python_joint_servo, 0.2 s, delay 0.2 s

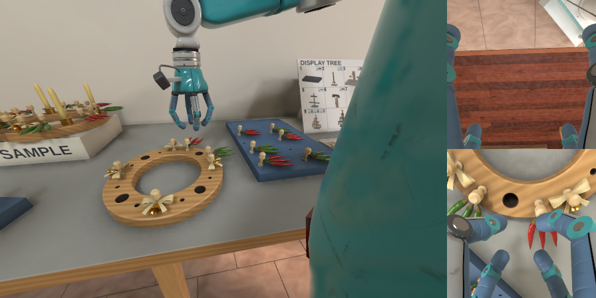R joints 81 77 -83 114 94 -76 83, 421 -323 107, -1 0 -100, 87 -50 -1, 40, tips 0 -27 123, 26 0 123, 0 26 123, -26 0 123. L joints 131 99 -98 125 -55 98 -39, 304 347 338, 0 0 -100, 0 -100 0, 126, tips 0 73 123, 73 0 123, 0 -73 123, -73 0 123. Torso joints 414. Base. Head -53 29. Camera 132 -72 233, 53 -70 -48, -80 -61 0
right.servo_j([1.406, 1.340, -1.454, 1.981, 1.644, -1.324, 1.446])
right.gripper.move(0.040)
right.move_thumb(0.000, -0.027, 0.123)
right.move_index(0.026, 0.000, 0.123)
right.move_middle(0.000, 0.026, 0.123)
right.move_ring(-0.026, 0.000, 0.123)
left.servo_j([2.280, 1.727, -1.704, 2.180, -0.964, 1.719, -0.682])
left.gripper.move(0.126)
left.move_thumb(0.000, 0.073, 0.123)
left.move_index(0.073, 0.000, 0.123)
left.move_middle(0.000, -0.073, 0.123)
left.move_ring(-0.073, 0.000, 0.123)
torso.move(0.414)
base.move(0.000, 0.000, 0.000)
head.move(-0.921, 0.499)

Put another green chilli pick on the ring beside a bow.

right.servo_j([1.348, 1.619, -1.448, 2.229, 1.641, -1.279, 1.948])
right.move_thumb(0.000, -0.026, 0.122)
right.move_index(0.027, 0.000, 0.123)
right.move_ring(-0.027, 0.000, 0.123)
